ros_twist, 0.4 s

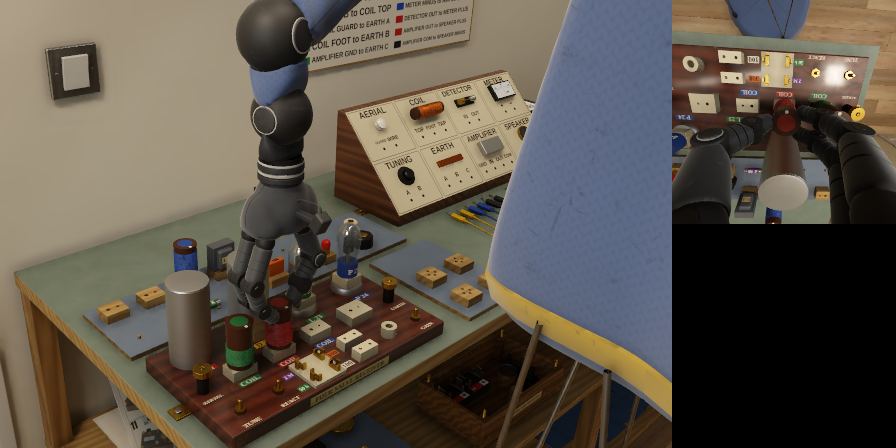R 520 108 113, -3 3 -100, 1 100 3, 26, tips 0 -25 175, 15 25 178, -15 22 177. Base. Camera -166 665 670, 65 -62 -44, -68 -73 4

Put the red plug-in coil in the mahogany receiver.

twist: {linear: {x: 0.000, y: 0.000, z: -0.014}, angular: {x: 0.00, y: 0.00, z: 0.00}}
gripper: {position: 0.011}
thumb: {thumb_x: 0.000, thumb_y: 0.000, thumb_z: 0.000}
index: {index_x: 0.000, index_y: 0.000, index_z: 0.000}
middle: {middle_x: 0.000, middle_y: 0.000, middle_z: 0.000}
cmd_vel: {linear: {x: 0.000, y: 0.000}, angular: {z: 0.000}}
